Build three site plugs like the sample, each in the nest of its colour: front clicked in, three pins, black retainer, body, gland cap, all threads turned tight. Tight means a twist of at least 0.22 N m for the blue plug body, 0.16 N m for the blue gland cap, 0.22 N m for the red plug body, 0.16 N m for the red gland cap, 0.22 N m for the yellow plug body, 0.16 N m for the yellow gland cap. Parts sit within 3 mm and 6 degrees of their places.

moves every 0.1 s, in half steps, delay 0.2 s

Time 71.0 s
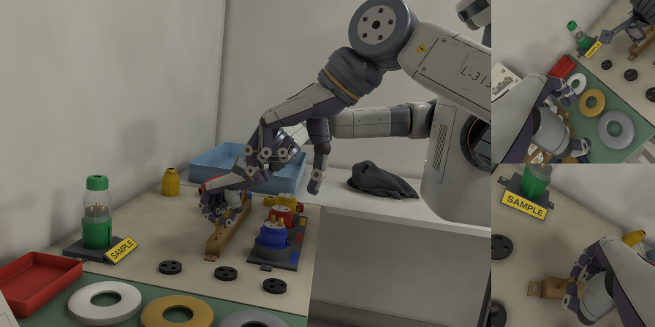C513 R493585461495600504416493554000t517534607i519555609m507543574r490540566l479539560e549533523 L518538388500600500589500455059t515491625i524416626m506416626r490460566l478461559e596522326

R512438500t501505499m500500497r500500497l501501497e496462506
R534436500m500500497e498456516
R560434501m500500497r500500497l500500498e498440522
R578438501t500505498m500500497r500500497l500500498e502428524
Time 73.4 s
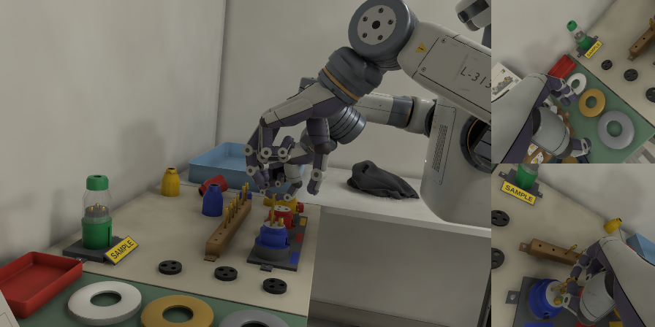C513 R522569460495600504416493554000t517536606i519555608m507545563r490542556l478542551e549515528 L518538388500600500589500455059t515491625i524416626m506416626r490460566l478461559e596522326

hold
R500516500
R500534500
R500546500e498522496
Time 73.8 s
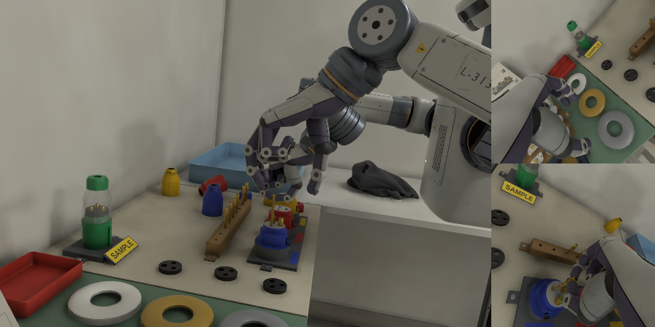C513 R522569461494600504416493554000t517536606i519555608m507545563r490542556l478542551e549515527 L518538388500600500589500455059t515491625i524416626m506416626r490460566l478461559e596522326

R498546500e498520498 Le500498500
R500538498e498524498
R500528498t501504498i501496498e500528500
R500518500t500501499i500499499
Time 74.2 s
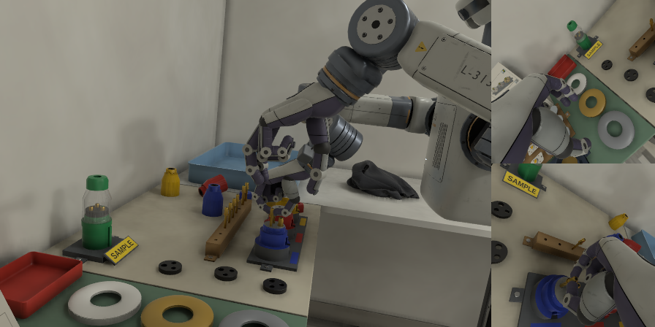C513 R521578461495600504416493554000t517536606i519555608m507545563r490542556l478542551e548519527 L518538388500600500589500455059t515491625i524416626m506416626r490460566l478461559e596521326

R500518500t500499500i500501500
R500510500t500496501i500503500
Rt500495501i499505500
Rt500493500i499509499m500499505r500500503l500498504
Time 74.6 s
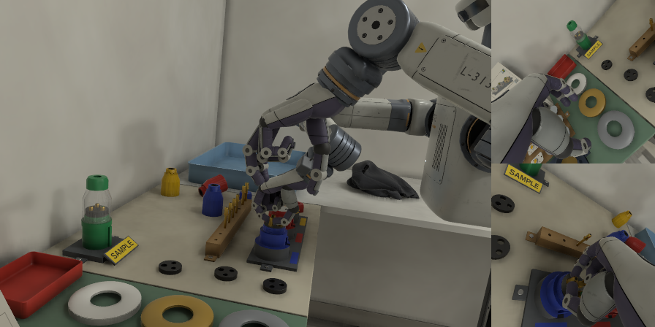C513 R521582460494600504416493554001t517535606i519556608m507545563r490542556l478542551e548523527 L518538388500600500589500455059t515491625i524416626m506416626r490460566l478461559e596522326

Rt500497500i499507500m500500506r500499504l500499503
Rm500500506r500498507l501498506
R500488502m499500506r500500504l500499503
R500470504m499499505r500500504l500500503
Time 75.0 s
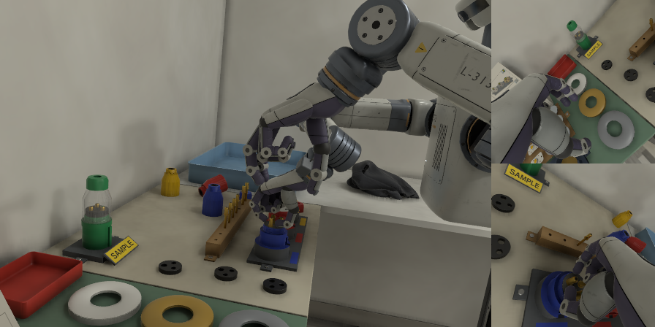C513 R521582460494600504416493554011t517528606i518564607m507544568r490542559l478541554e548524527 L518538388500600500589500455059t515491625i524416626m506416626r490460566l478461559e596522326

R496456518500496500500r500500502l500500502e502464522
R490454544500488500500m500500502r500500502e510438554 Le500498500
R483464574500482500500r500500502e517444584
R479478598500478500500r500500502l501500501e529468610
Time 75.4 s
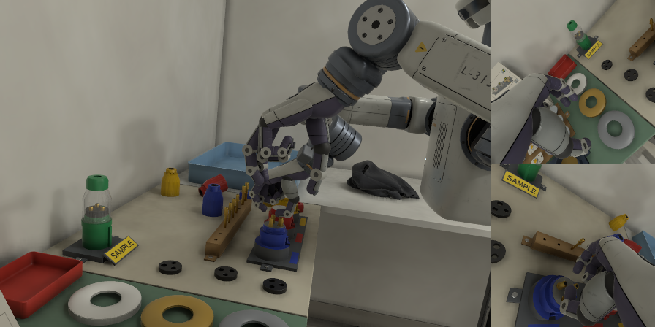C513 R521576463494600504415493552010t517529607i518565608m506543573r490541564l478540558e548520529 L518538388500600500589500455059t515491625i524416626m506416626r490460566l478461559e596521326

R475486608498476500500r500499501e541480626
R475496612498476498500r500499501l500500501e551494626
R477500612500476500500e561510627
R477504610500474500500e569514617
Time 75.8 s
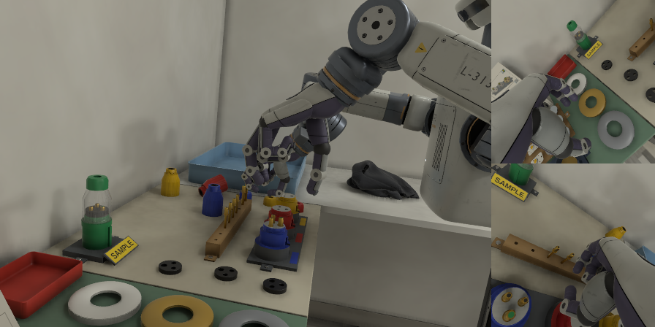C513 R517572479494600503409493540010t517529607i518565608m506543574r490541566l479540559e554512550 L518538388500600500589500455059t515491625i524416626m506416626r490460566l478461559e596522326

R475506610500474500500e575512607
R475508612500474500500e581506597
R477512606500476500500
R479516600500478500500
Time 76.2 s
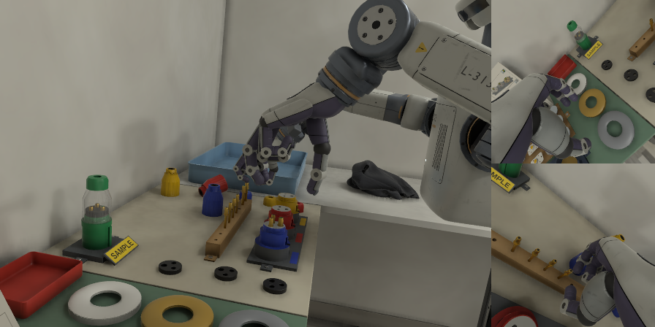C513 R511572505494600501402494521010t517529607i518565608m506543574r490540566l478540559e567513574 L518538388500600500589500455059t515491625i524416626m506416626r490460566l478461559e596522326

R481522582500482500500
R488528556500488500500
R494524528500494500500
hold
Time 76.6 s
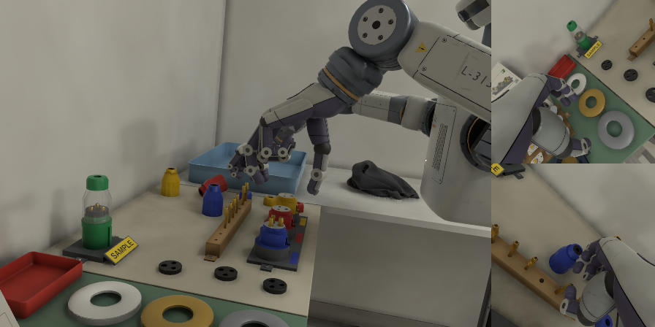C513 R507576524494600500400494507010t517529607i518565608m506543574r490540566l478540559e582516588 L518538388500600500589500455059t515491625i524416626m506416626r490460566l478461559e596522326

hold
hold
R500500500
R500502500
R498512500500498502500
